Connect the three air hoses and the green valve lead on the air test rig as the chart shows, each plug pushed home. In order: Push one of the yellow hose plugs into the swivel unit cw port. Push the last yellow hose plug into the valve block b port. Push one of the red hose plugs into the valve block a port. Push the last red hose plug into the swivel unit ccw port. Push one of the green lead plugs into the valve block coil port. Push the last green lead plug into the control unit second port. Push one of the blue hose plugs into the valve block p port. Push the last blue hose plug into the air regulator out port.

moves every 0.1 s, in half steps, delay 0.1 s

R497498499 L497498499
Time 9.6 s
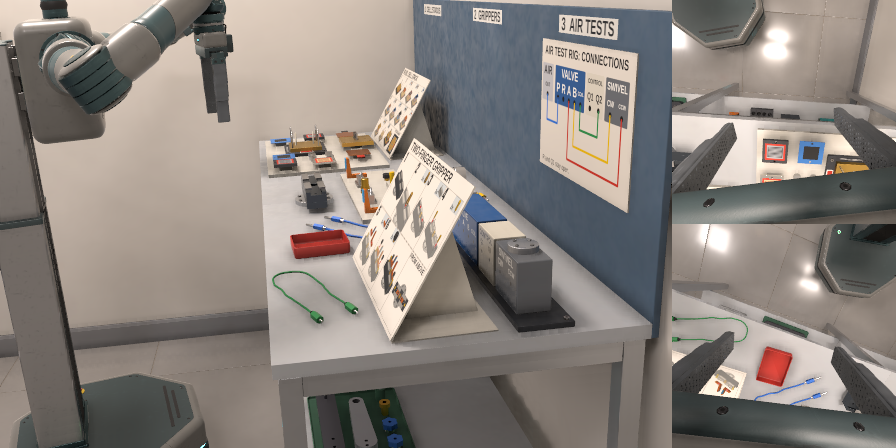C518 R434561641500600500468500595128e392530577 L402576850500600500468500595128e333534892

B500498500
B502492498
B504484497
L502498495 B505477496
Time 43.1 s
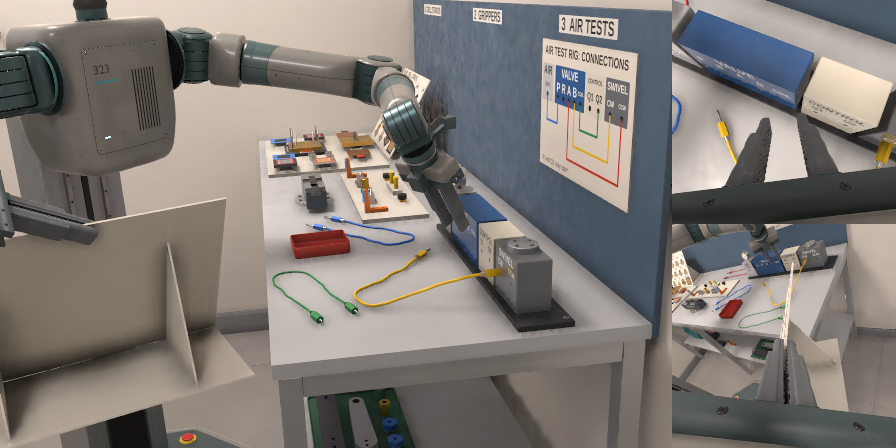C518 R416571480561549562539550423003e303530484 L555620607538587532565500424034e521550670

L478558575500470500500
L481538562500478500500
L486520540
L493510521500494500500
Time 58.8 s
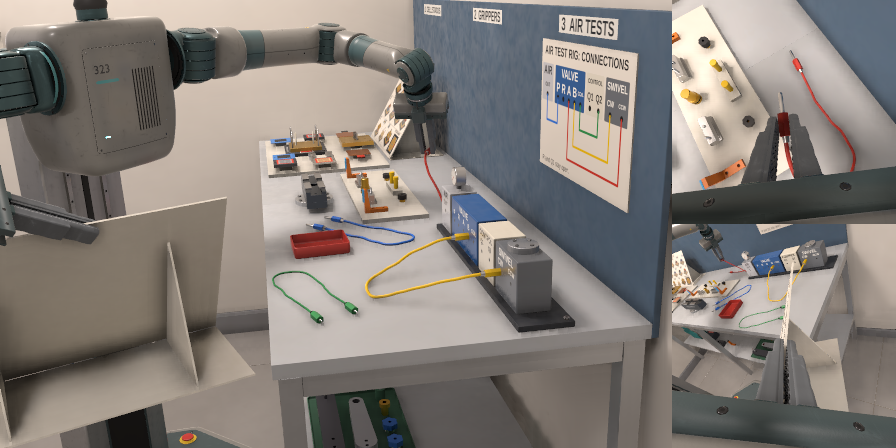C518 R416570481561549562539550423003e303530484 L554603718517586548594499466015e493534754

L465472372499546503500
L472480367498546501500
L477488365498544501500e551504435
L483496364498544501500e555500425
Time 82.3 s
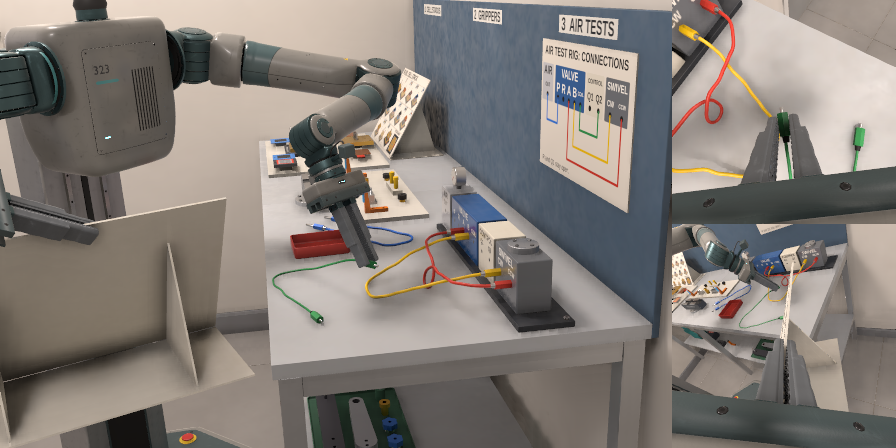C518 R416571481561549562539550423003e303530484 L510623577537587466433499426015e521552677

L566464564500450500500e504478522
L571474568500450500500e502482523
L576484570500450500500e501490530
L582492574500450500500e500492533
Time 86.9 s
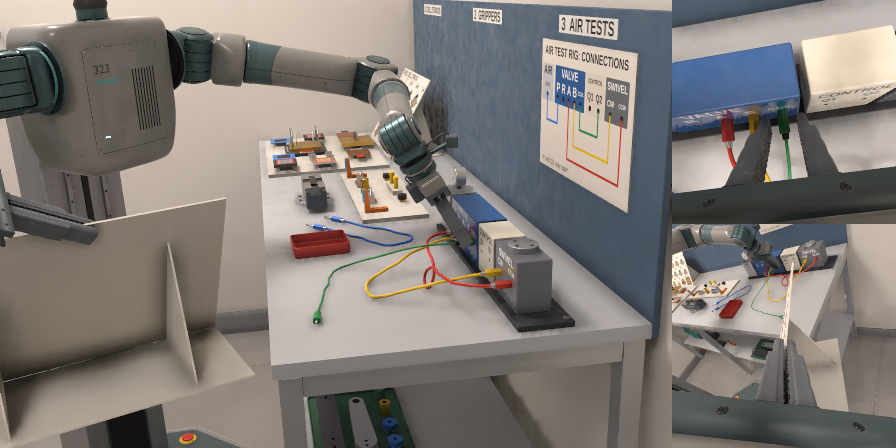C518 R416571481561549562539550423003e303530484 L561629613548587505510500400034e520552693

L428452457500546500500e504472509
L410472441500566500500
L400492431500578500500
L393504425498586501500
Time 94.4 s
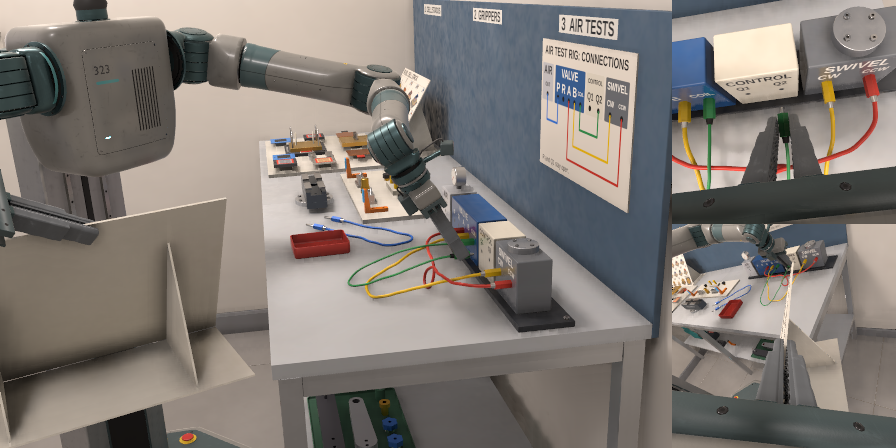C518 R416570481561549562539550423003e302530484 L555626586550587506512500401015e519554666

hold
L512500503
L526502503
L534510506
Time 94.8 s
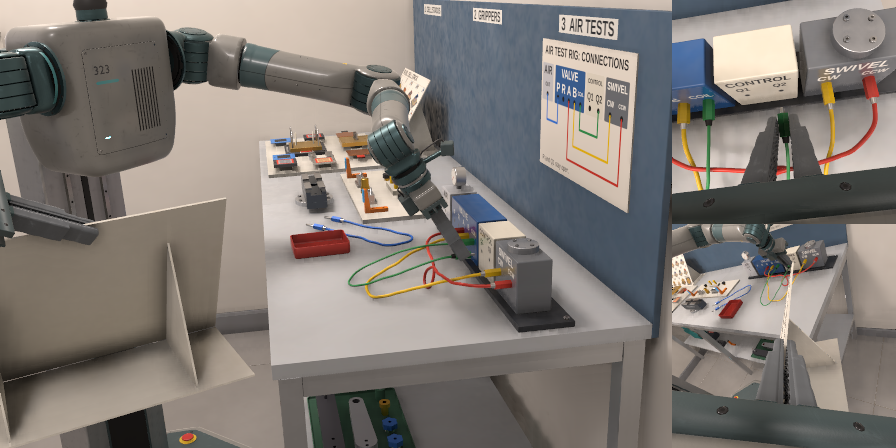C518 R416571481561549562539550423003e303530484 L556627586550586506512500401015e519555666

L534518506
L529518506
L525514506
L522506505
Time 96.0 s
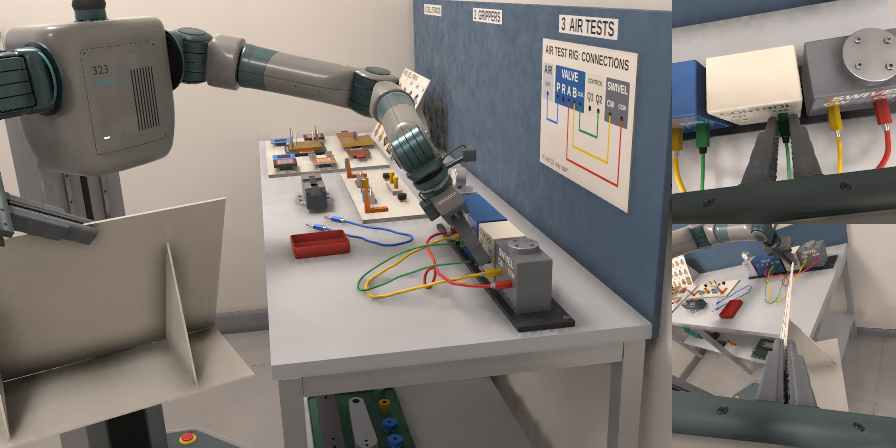C518 R416570481561549562539550423003e303530484 L565630586549587506512501401015e519556665

L495498503
hold
L495498503
hold
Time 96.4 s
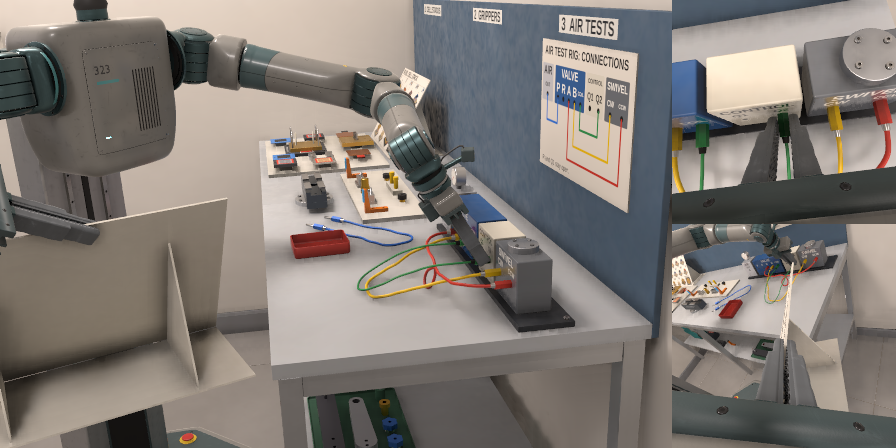C518 R416571481561549562539550423003e303530484 L565630586550586506512500401015e519556666

hold
L495498503500500500519
hold
hold
hold
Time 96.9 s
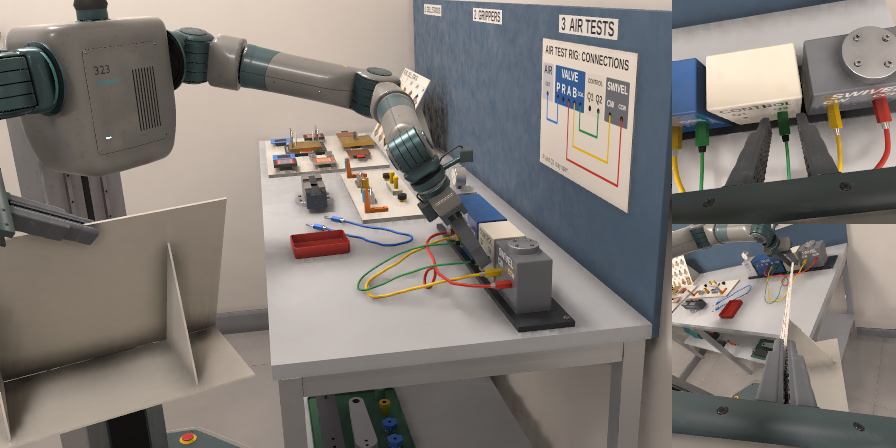C518 R416570481561549562539550423003e302530484 L565630586550586506512500401034e519556666

L497490504
L492474502
L481456511499502503500
L462442527499506507500
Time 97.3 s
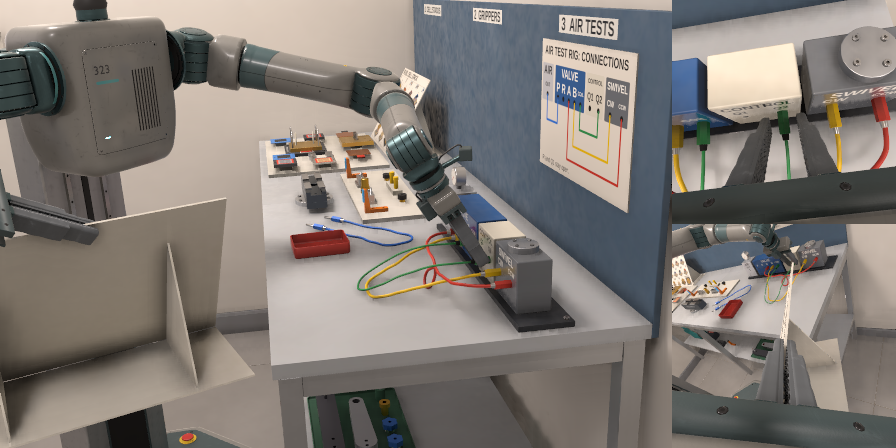C518 R416571481561549562539550423003e303530484 L564629586550586506512500401034e519555666

L443450552499512516500
L427470579498518523500
L421490598499522529500e505484615
L415502610500522531500e498488621
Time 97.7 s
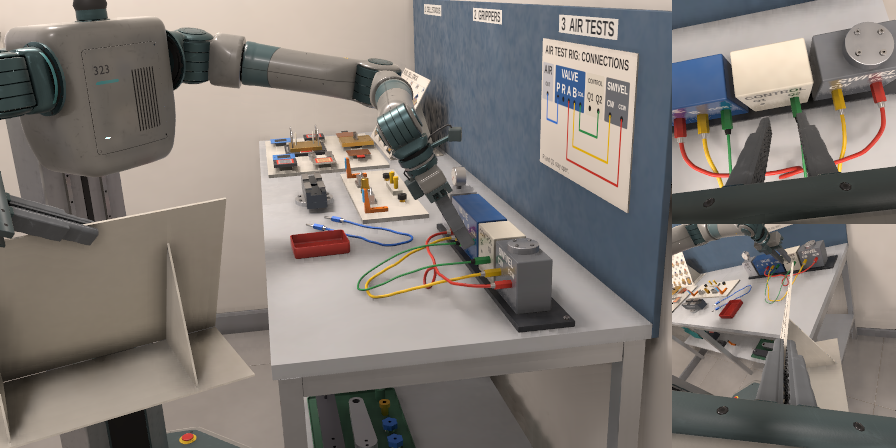C518 R416571480561549563539550423003e302530484 L556621592545589503506500400034e521551676

L414506612500524533500e492488622
L412508613503524534500e487490620
L411508616503524534500e481490613
L410508617505524533500e477490609
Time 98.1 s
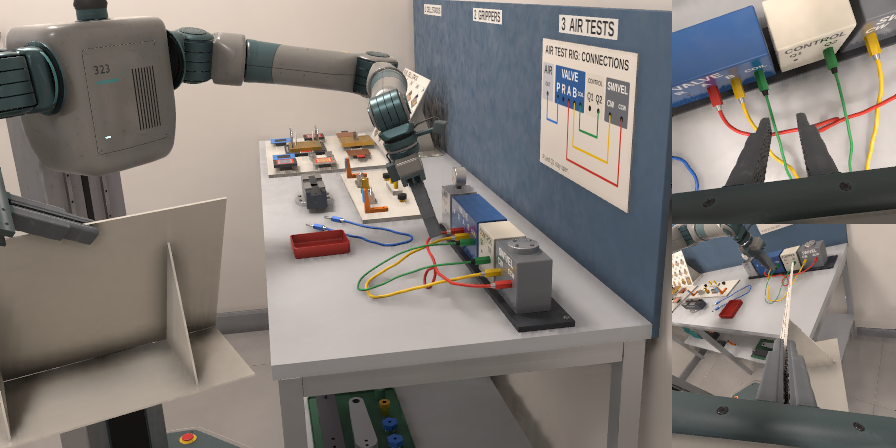C518 R416570481561549562539550423003e303530484 L543622610529596498493500400034e520549697

L411506616505524533500e473486606
L411506616508524534500
L411504616508524534500
L411506619509524533500
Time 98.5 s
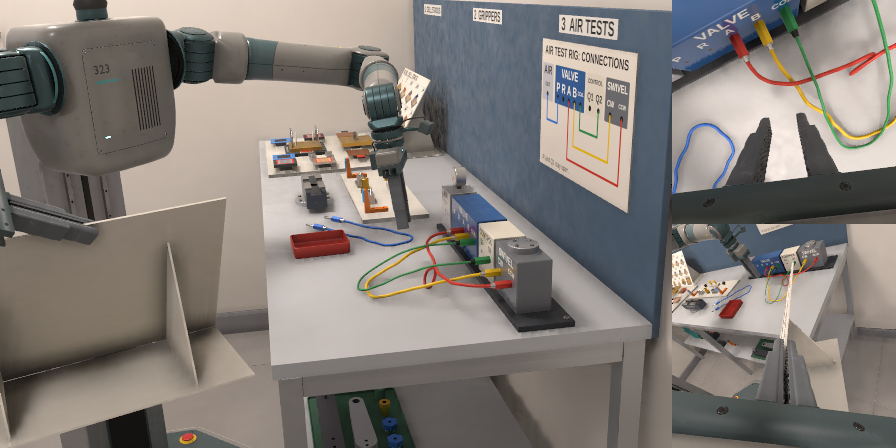C518 R416570481561549562539550423003e303530484 L529623628511599498479500402034e516547715

L411504619509524533500
L411504620511524532500
L413502619511524532500
L411504620513524532500
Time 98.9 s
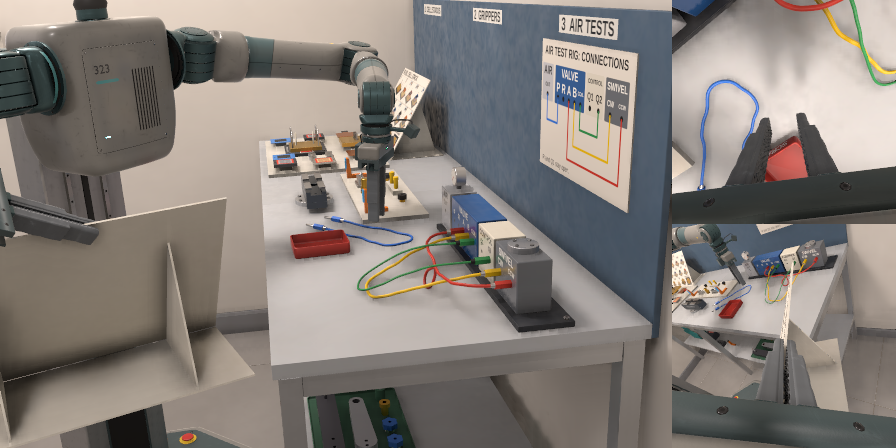C518 R416570481561549562539550423003e303530484 L513624650492600503464500407034e508545733

L411504620515526531500
L414504621515526531500
L413506619517524530500e465484552
L414510621517524530500
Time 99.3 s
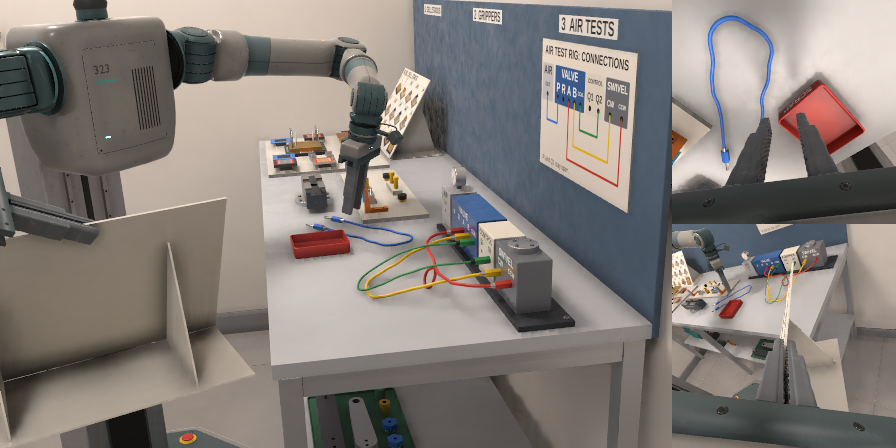C518 R416570481561549562539550423003e303530484 L500624666478597512453500412034e502543741

L420516614517524527500
L426522604517522525500
L440526587515518522500
L453524565512514516500
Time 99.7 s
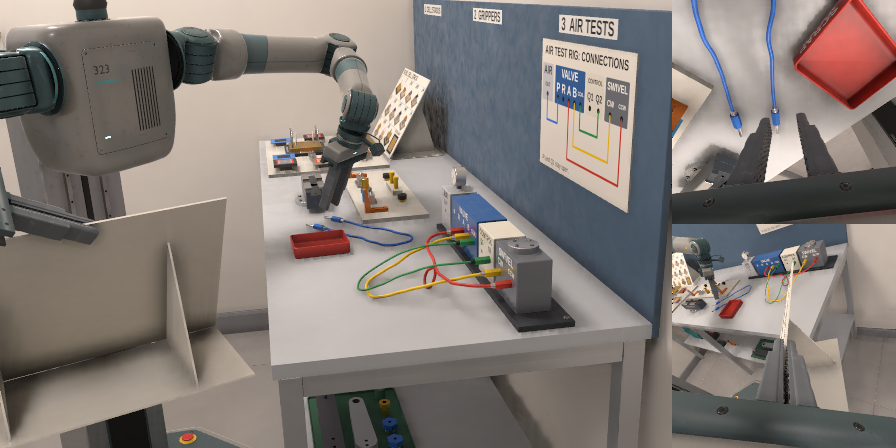C518 R416570481561549562539550423003e303530484 L486627687465590526440500420034e496542750

L470516543510510511500
L483508524
hold
hold
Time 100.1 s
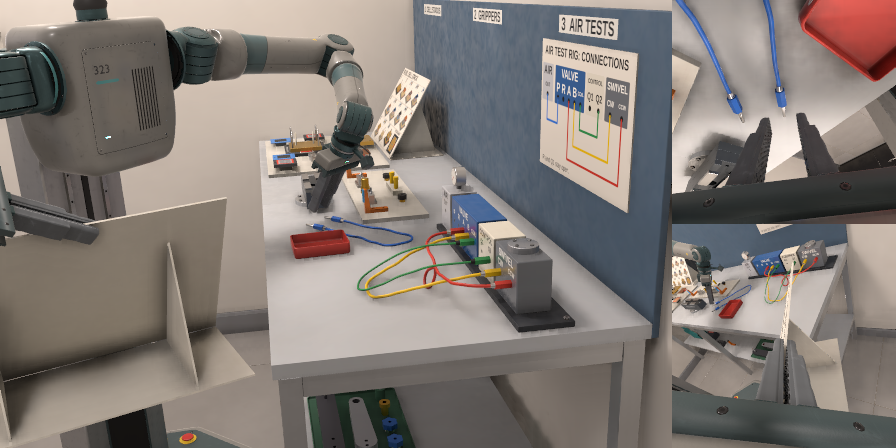C518 R416570481561549562539550423003e303530484 L481630694461586532436500423034e495542751

hold
hold
L500518500
L502536499
L502552499499500498500
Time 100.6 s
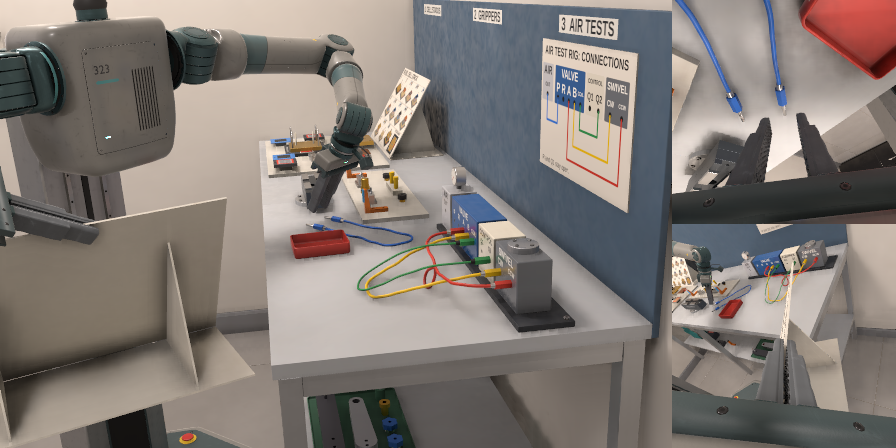C518 R416570481561549562539550423003e303530484 L481631694461586532436500423034e495543751

L502558499
L501552502
L501544502
L499528503
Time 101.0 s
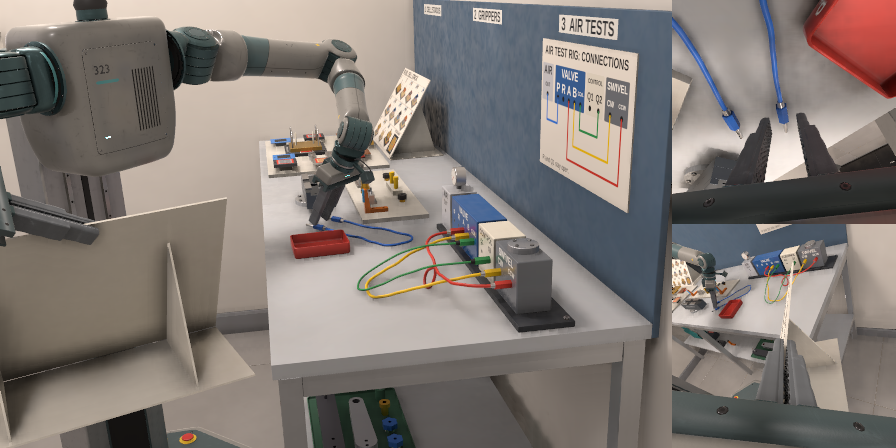C518 R416570481561549562539550423003e303530484 L481640693461586532436500423034e496546749

L498514501
hold
hold
hold
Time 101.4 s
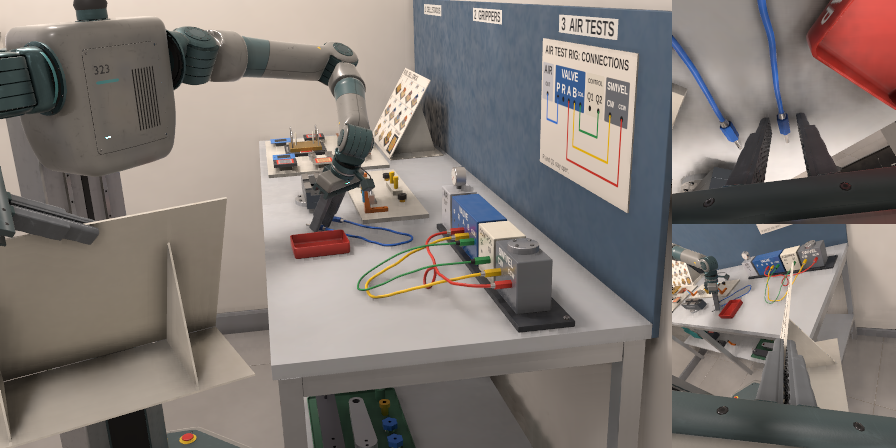C518 R416570481561549562539550423003e303530484 L481643693462587532436500423034e497548748

hold
hold
L501500502
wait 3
L498500501498500501466
hold
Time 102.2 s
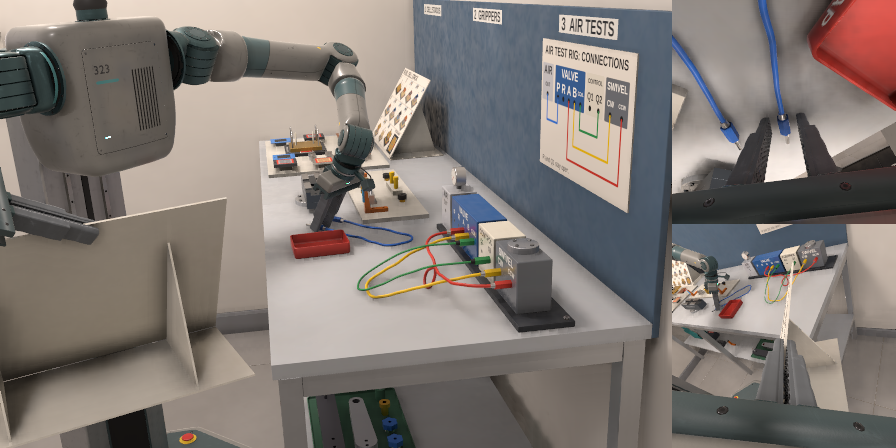C518 R416570481561549562539550423003e303530484 L482643693462587532436500423034e497548748

hold
hold
L499496503
L501480502
L504464500500504500500
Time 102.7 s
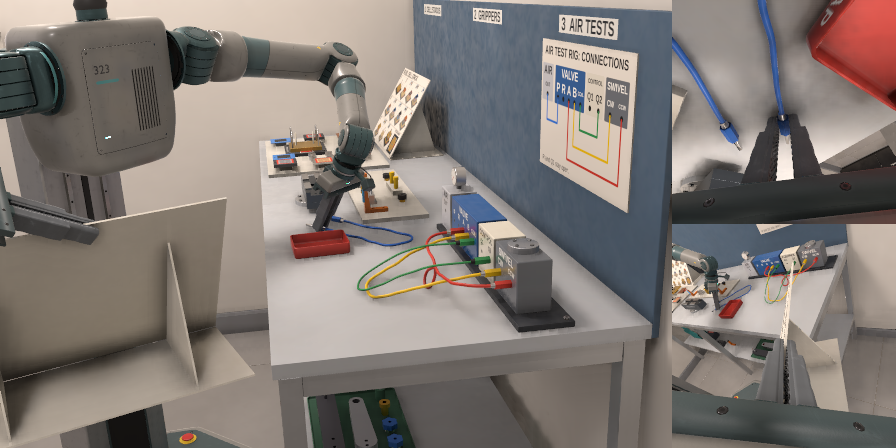C518 R416570481561549562539550423003e303530484 L481643693461587531436499423015e497548748

L518452491500516500500
L532450483500530500500
L543452475500540500500e534500455
L551454471502546499500e539500448
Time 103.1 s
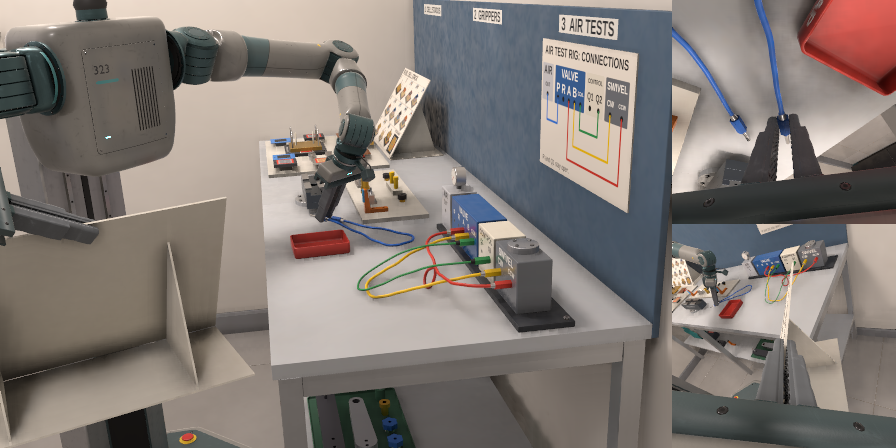C518 R416570481561549562539550423003e303530484 L485636691465587535429499430015e498546747

L554456470502548499500e540498445
L554458470500548500500
L552462470500548500500
L552468470500550500500
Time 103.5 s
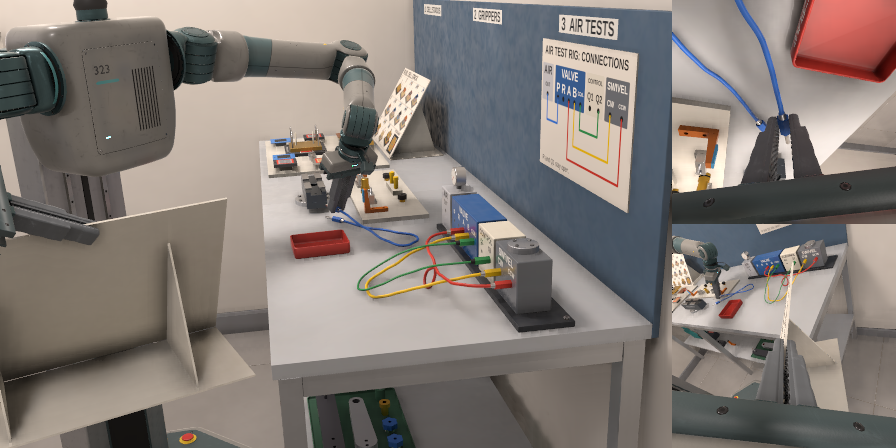C518 R416571481561549562539550423003e303530484 L494629686476587543413499452015e503546739

L551472471500550500500
L549476472500550500500
L549480472500550500500
L547482473499550498500
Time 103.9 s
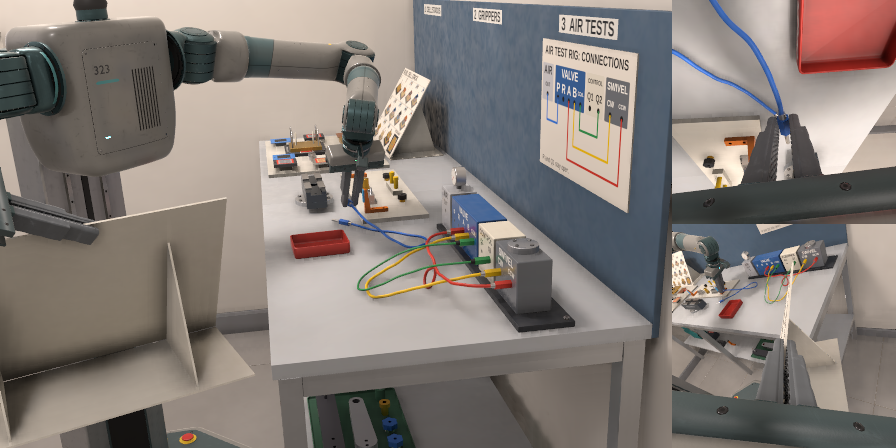C518 R416570481561549562539550423003e303530484 L502624681488587548402499478015e508546732

L547484473499550498500e522482458
L547486473499550498500e521476461
L547488473499548498500e518478464
L547490473500548500500
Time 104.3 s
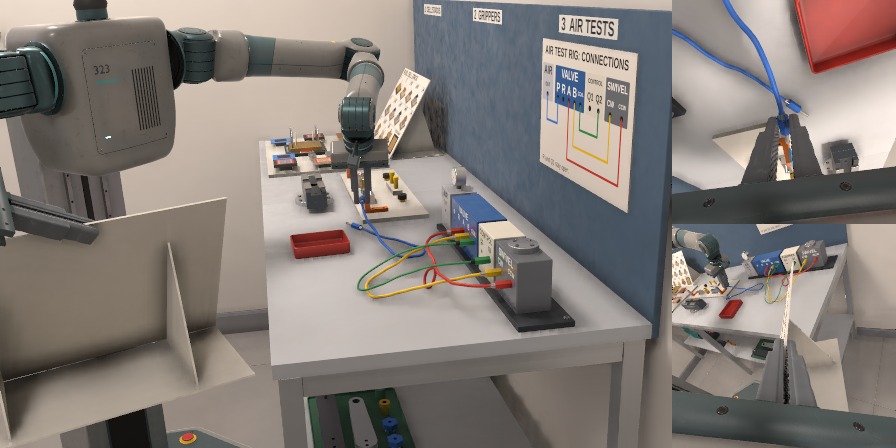C518 R416570481561549562539550423003e303530484 L511622675505587549400500510015e512543725

L546492471499548498500
L546492471499550498500
L544492472499550498500
L544494472500550500500
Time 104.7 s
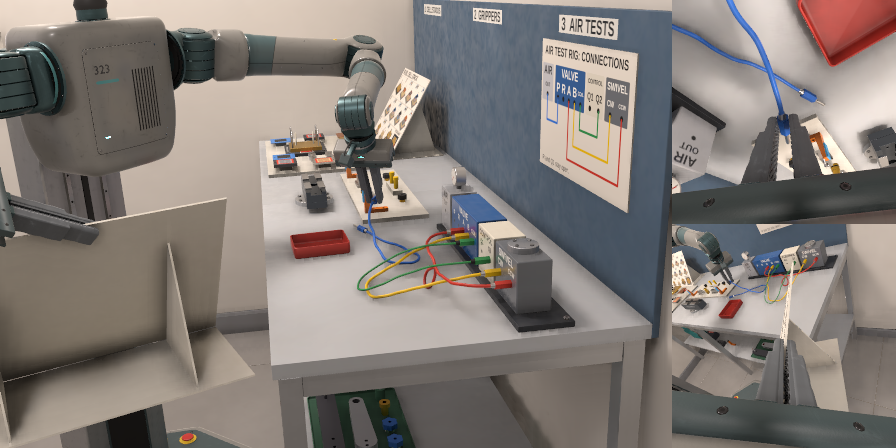C518 R416571481561549562539550423003e303530484 L518621671517587547406500534015e513542722

L544494472500550500500
L544496472500550500500
L543496470497550499500
L542496471497548499500
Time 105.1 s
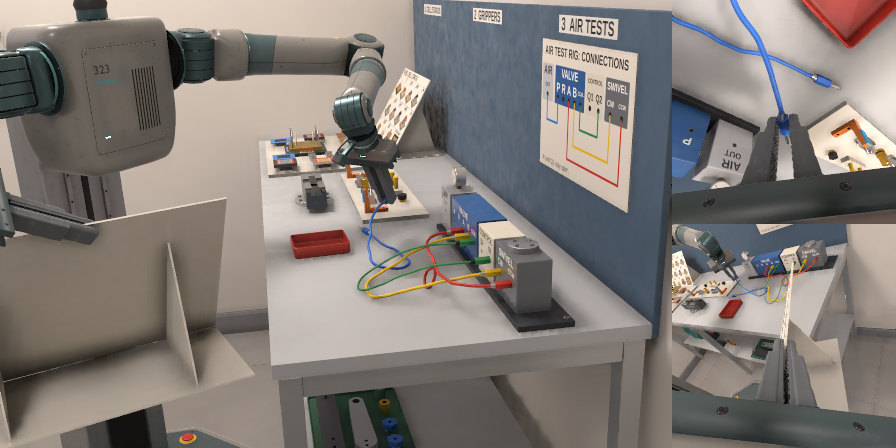C518 R416571481561549562539550423003e303530484 L525620666529587540419500559015e514541721

L542496471497548499500
L541496469500550500500e499488507
L543496468500550500500e498486510
L541496469499550498500e496486511
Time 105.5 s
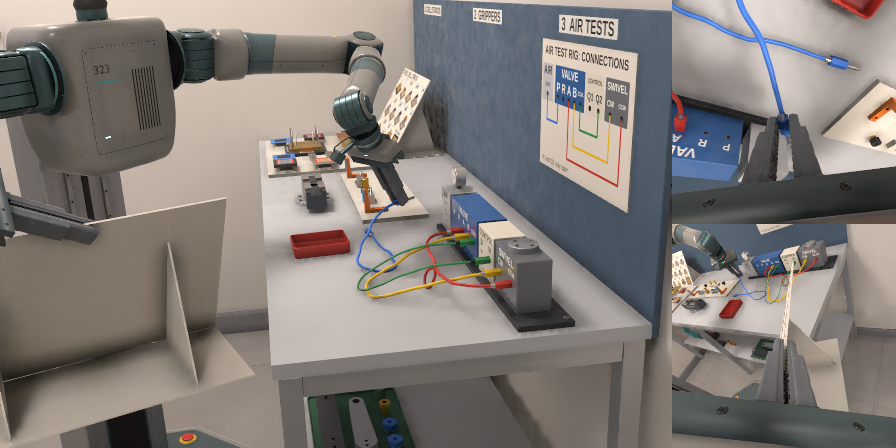C518 R416570481561549562539550423003e303530484 L532620661539587530439500579015e514540722

L539498470499548498500e495488513
L537498471499546498500e493502517
L538502473500544500500
L538506473498542501500
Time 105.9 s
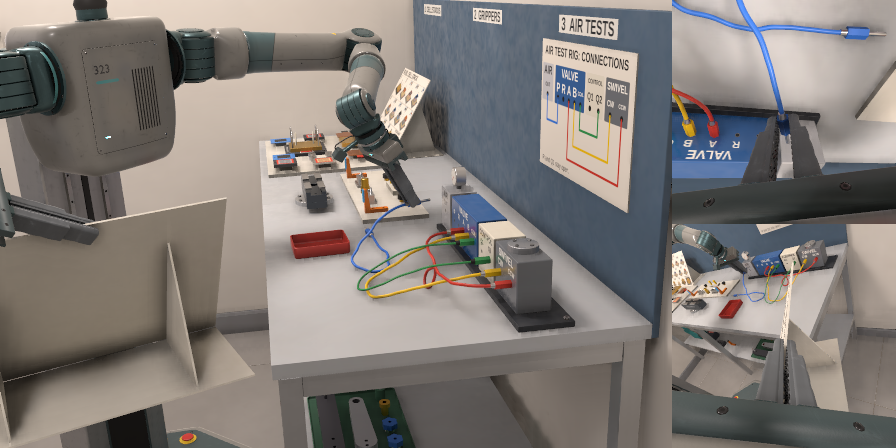C518 R416571481561549562539550423003e303530484 L539620655546587519462500593015e513538725

L537514476498540501500
L536520478497538499500
L528530484499528498500
L521534492
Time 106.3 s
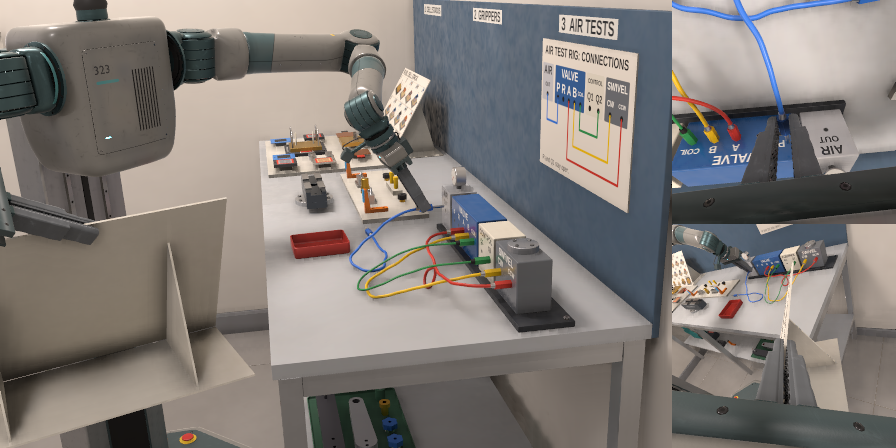C518 R416570481561549562539550423003e303530484 L545622651548587508484500599015e511539727

L510528497
hold
hold
hold
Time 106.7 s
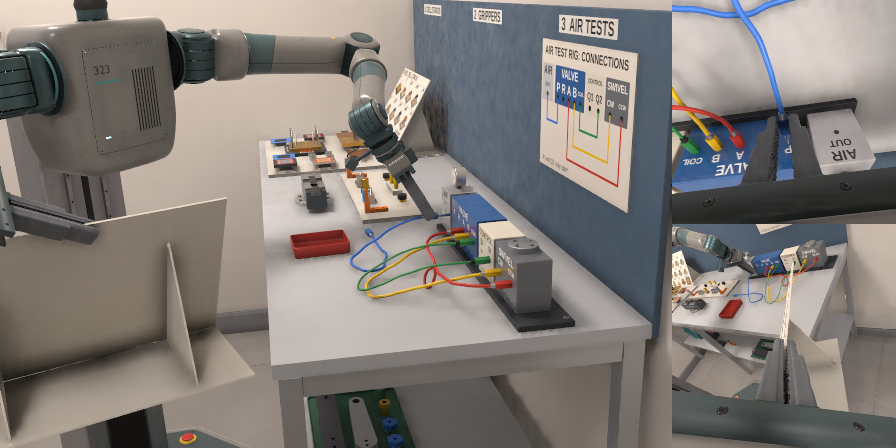C518 R416571481561549562539550423003e303530484 L547627650549587506488500599015e511540727

hold
L504508503499502503500
L509518505500504504500
L513522505500504504500
L518516505
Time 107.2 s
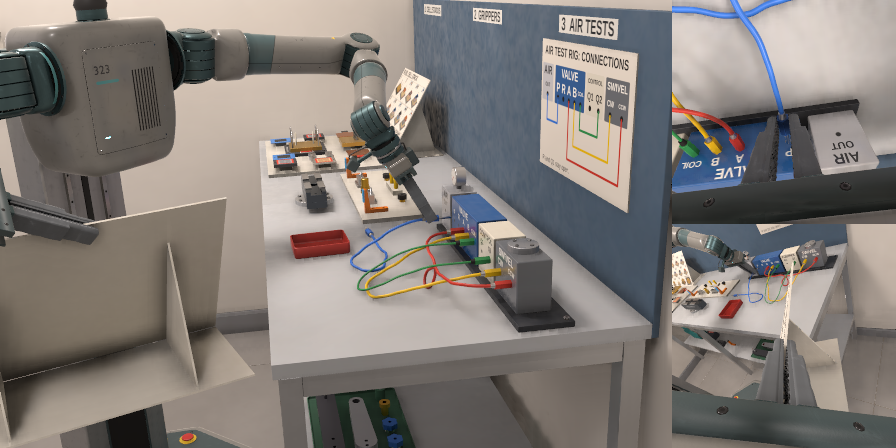C518 R416570481561549562539550423003e303530484 L549629650548588505490500599015e511541727

L520508504
L521502503
L524500504
L532500507
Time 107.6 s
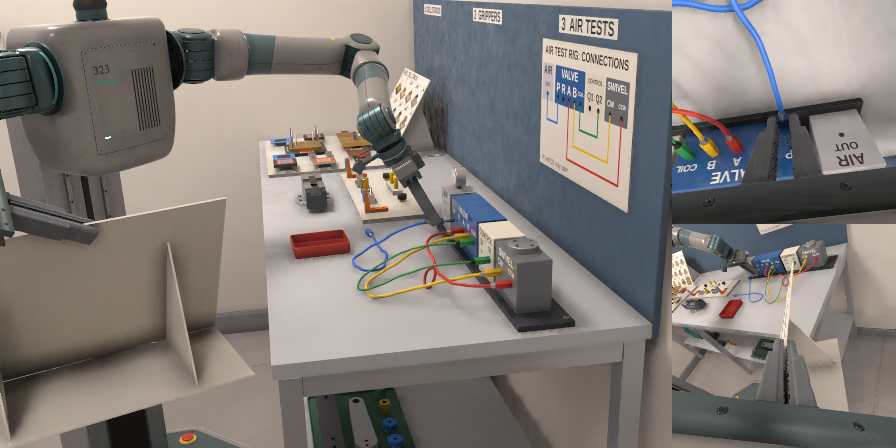C518 R416570481561549562539550423003e303530484 L551630650547588504490500600015e511541727

L532500507
L532500507
L532500507
L534500506
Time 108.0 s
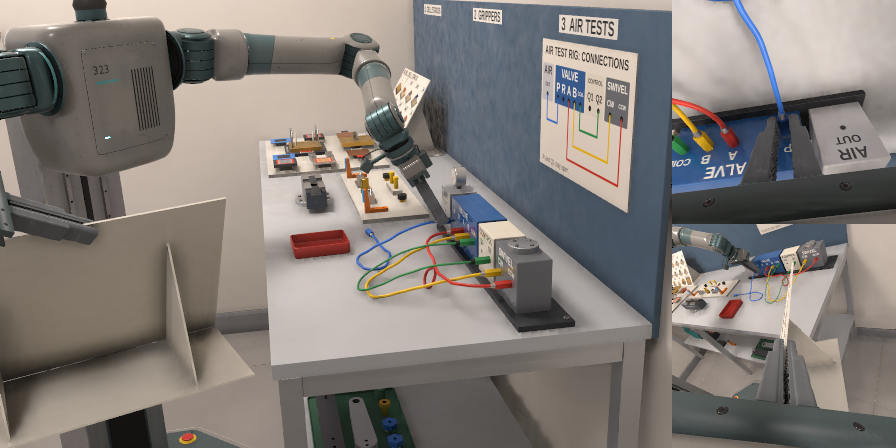C518 R416570481561549562539550423003e303530484 L555630651547588505490500600015e511541727

L529500506
hold
L511500504
L504500503
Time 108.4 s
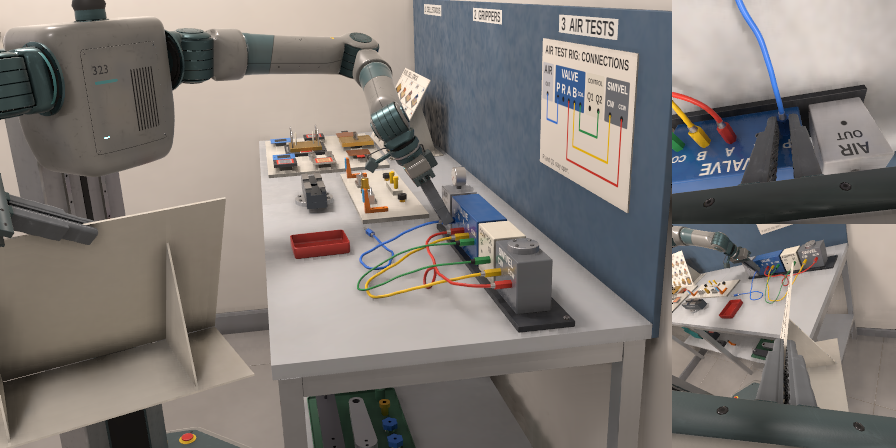C518 R416570481561549562539550423003e303530484 L557630651546589505490500600015e511541727

L499500503
L495500503
hold
hold
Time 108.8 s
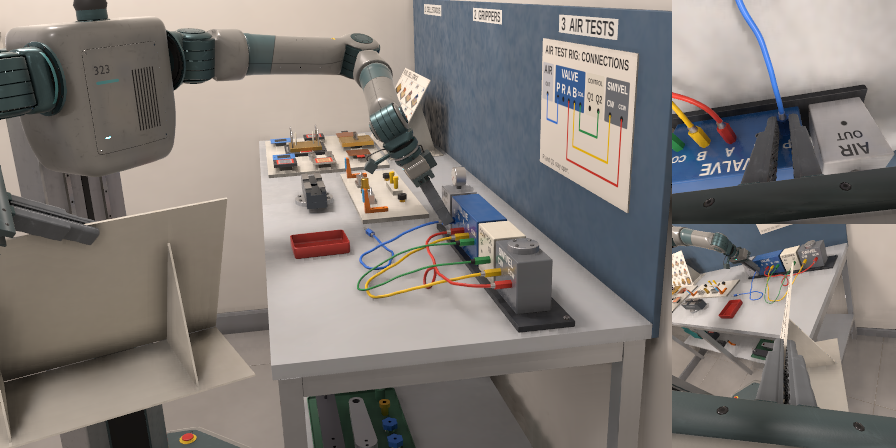C518 R416571481561549562539550423003e303530484 L557630651547588505490500600015e511541727

hold
L496500502500502500519
hold
hold
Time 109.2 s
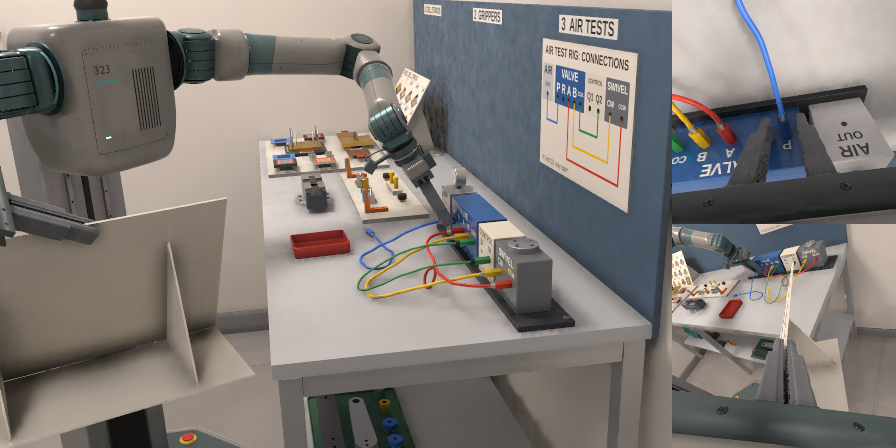C518 R416570481561549562539550423003e303530484 L557630651548588504491500600034e511541727

hold
L497494504
L492480502
L484462503500494500500
L467450514500476500500e505478496
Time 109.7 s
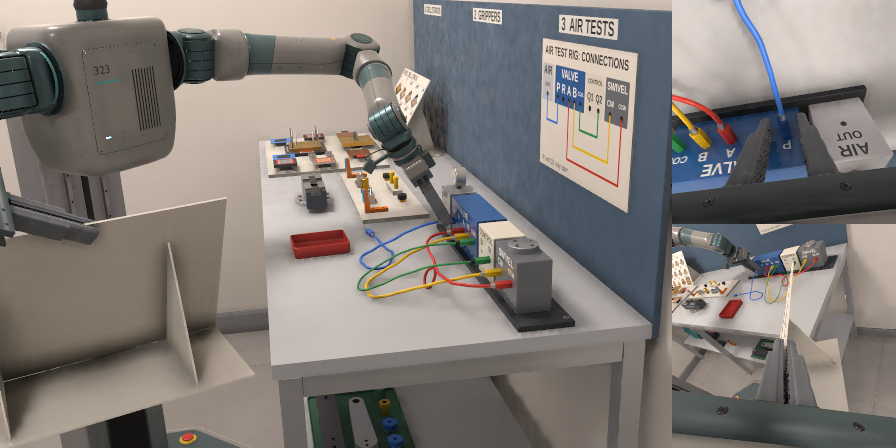C518 R416570481561549562539550423003e303530484 L557630651548588504491500600034e511541727

L451450528500456500500
L439464540500434500500
L432486548500422500500
L429500552502414499500
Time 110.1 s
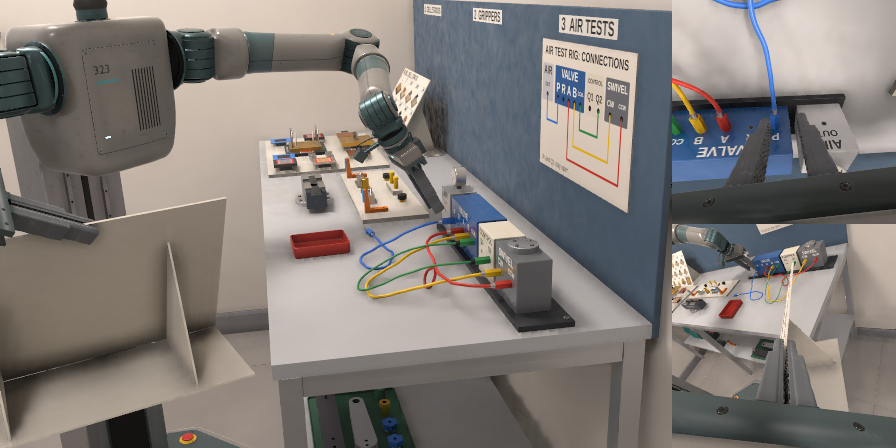C518 R416570481561549562539550423003e303530484 L550622654546588513471500596034e512538727

L429508554502410499500
L427510555502408499500
L426512553502408499500
L423514553503408501500e505520482
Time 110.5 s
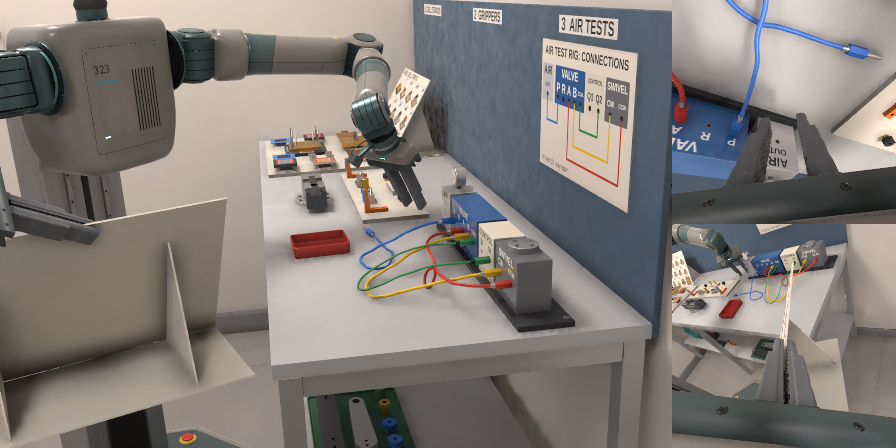C518 R416571481561549562539550423003e303530484 L539623662534588534429501571034e513541722

L423516548503410501500e503516488
L424520545503410501500
L425522543503410501500
L430524538503414501500
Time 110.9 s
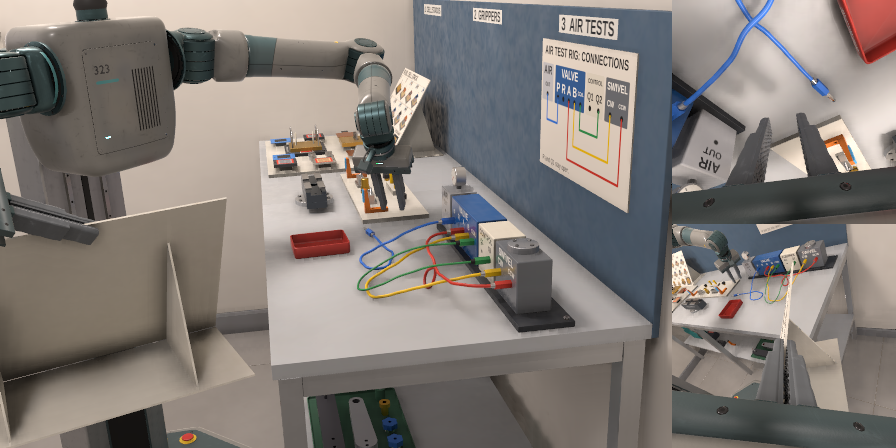C518 R416571481561549562539550423003e303530484 L525626671510587548402500520034e513545721

L436524533503422501500
L448520525501438502500
L462514518500454500500
L477508513500472500500
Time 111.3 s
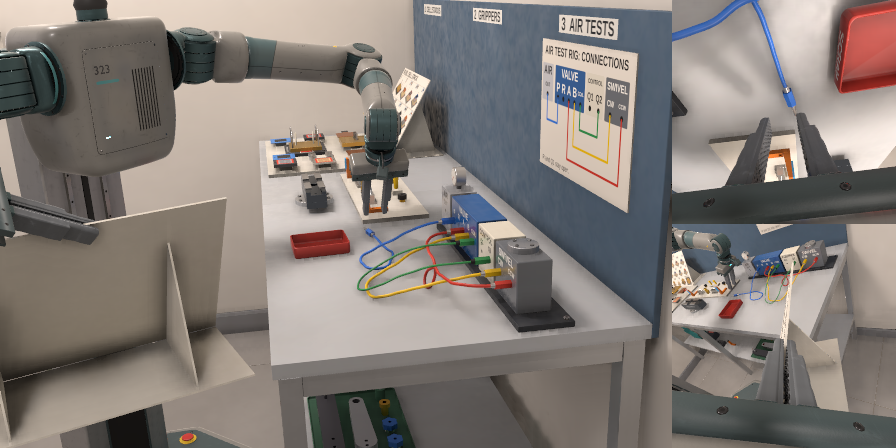C518 R416570481561549562539550423003e303530484 L516629676490587549402500481034e512547724

hold
hold
hold
hold
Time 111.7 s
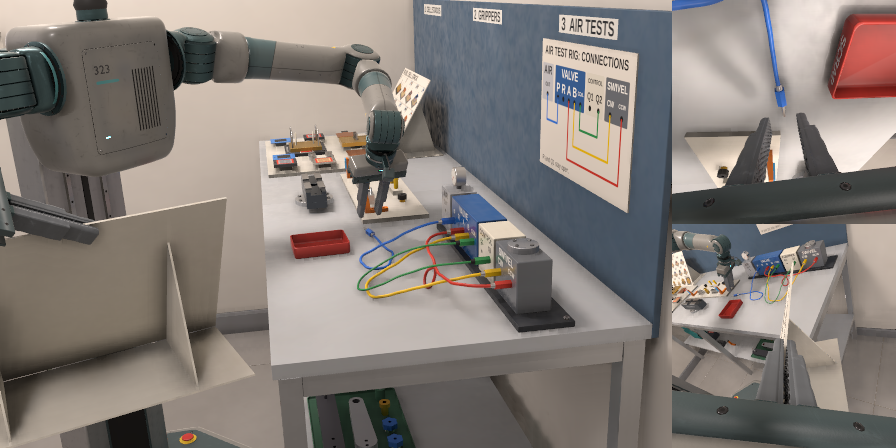C518 R416570481561549562539550423003e303530484 L513631677484587547405500469034e511548726

L498518501
L500536500
L500550500
L502554499
L501550502
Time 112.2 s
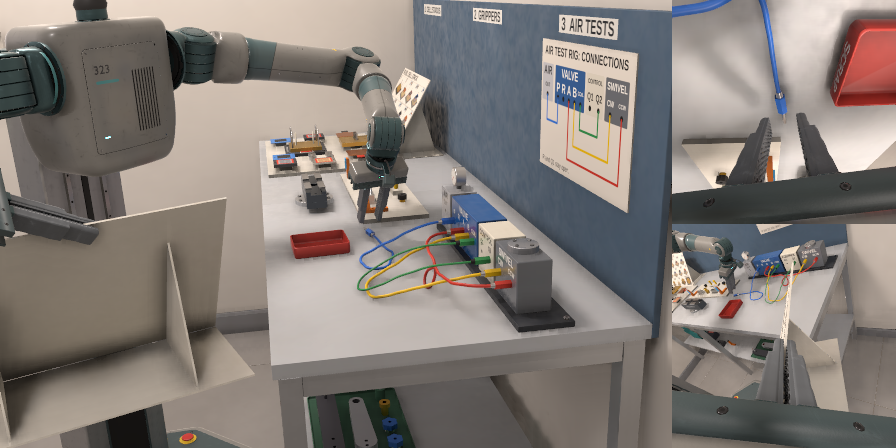C518 R416570481561549562539550423003e303530484 L513635677484587547405500469034e511550725

L499544503
L499528503
hold
hold
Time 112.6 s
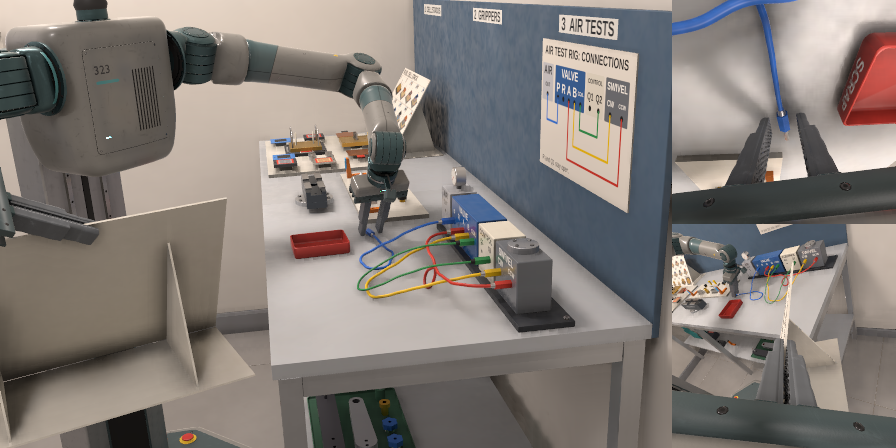C518 R416570481561549562539550423003e303530484 L513643677484586548405499469034e511553723

hold
hold
L499498503500498500466
hold
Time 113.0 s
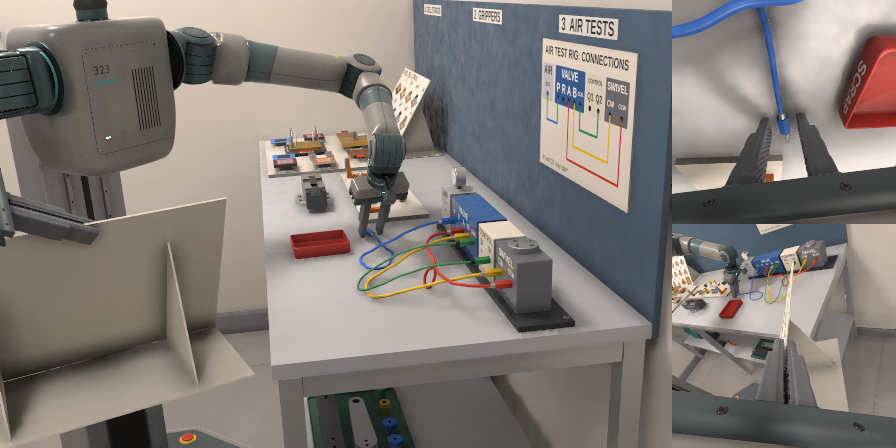C518 R416570481561549562539550423003e303530484 L513643676484587547405500469029e511553723

hold
hold
L499490503
L501472502500502500500e504480500
L507450501499510498500e505470502
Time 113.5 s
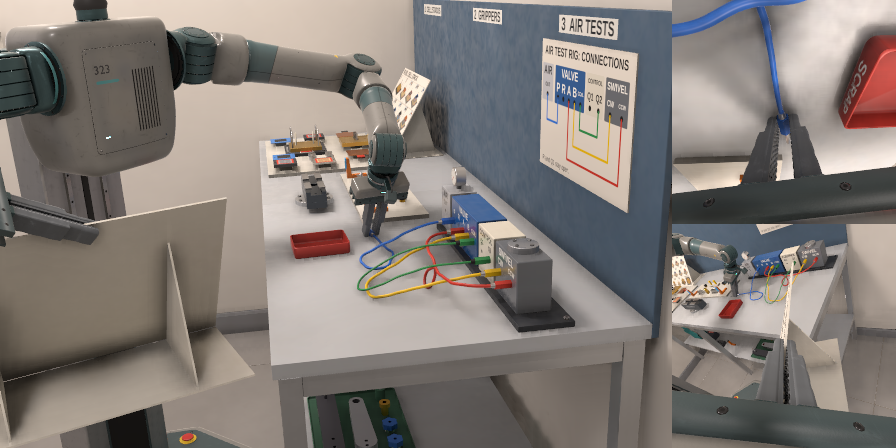C518 R416570481561549562539550423003e303530484 L513643677484587547405500468015e511553723

L517430498500522500500e507464501
L527418496500534500500
L536414496502542499500
L540418496502546499500
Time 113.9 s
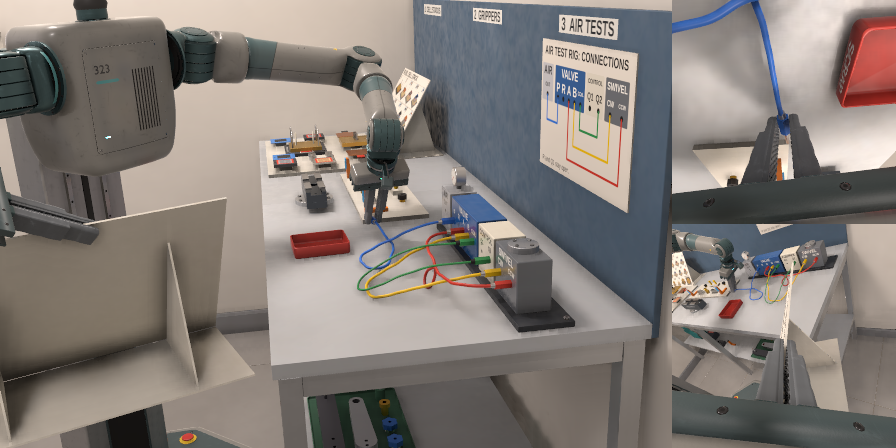C518 R416570481561549562539550423003e303530484 L516633676489587548402500478015e512548724

L540430496502548499500
L539444494500548500500e507462492
L539456494500550500500e506460495
L539466494500550500500e505466496
